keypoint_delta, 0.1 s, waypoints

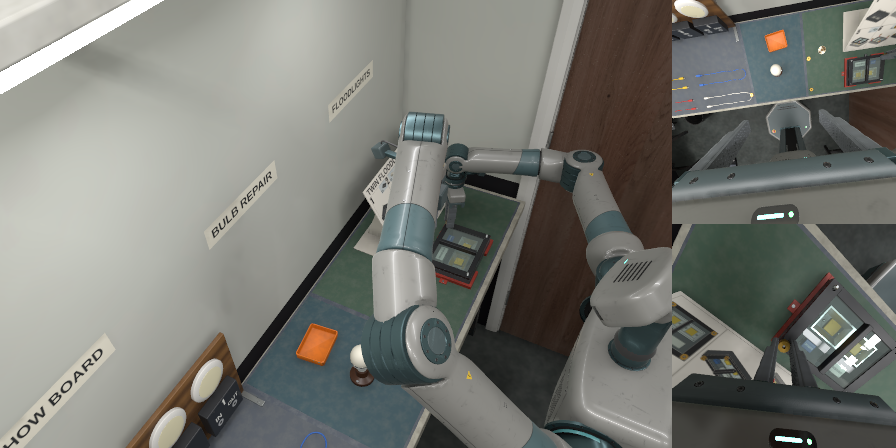R 300 1276 1274, 0 100 0, 4 0 -100, 21. L 112 781 717, 0 100 0, 49 0 87, 128. Base. Camera 1329, -4 71 71, 100 6 0

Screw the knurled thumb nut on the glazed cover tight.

R500500500500500493499500507 L500500499500500501500500501 B499500500
